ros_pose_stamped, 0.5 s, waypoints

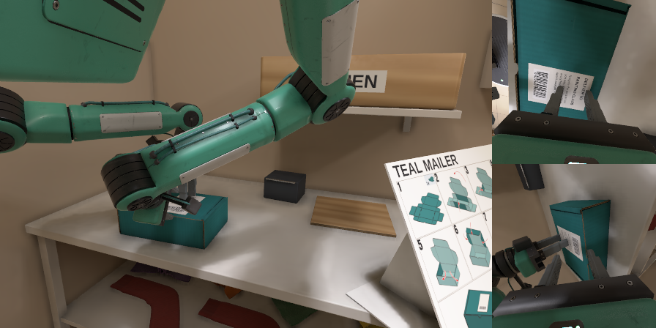R 458 -51 117, 85 -7 -52, -51 14 -85, 50. L 584 -67 89, 1 0 -100, 96 -28 1, 40. Base. Camera -162 -215 377, 97 -1 -26, -1 -100 2
right_pose: {position: {x: 0.4576, y: -0.0513, z: 0.1170}, orientation: {x: -0.559, y: 0.671, z: -0.342, w: 0.348}}
right_gripper: {position: 0.0497}
left_pose: {position: {x: 0.5836, y: -0.0670, z: 0.0887}, orientation: {x: 0.799, y: 0.602, z: 0.004, w: 0.001}}
left_gripper: {position: 0.0404}
base: {forward: 0.0000, left: 0.0000, turn_left: 0.000}

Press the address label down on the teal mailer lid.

right_pose: {position: {x: 0.4251, y: -0.1441, z: 0.1593}, orientation: {x: -0.591, y: 0.754, z: -0.194, w: 0.210}}
right_gripper: {position: 0.0502}
left_pose: {position: {x: 0.5645, y: -0.0630, z: 0.0881}, orientation: {x: 0.799, y: 0.601, z: 0.003, w: 0.000}}
base: {forward: 0.0000, left: 0.0001, turn_left: 0.000}
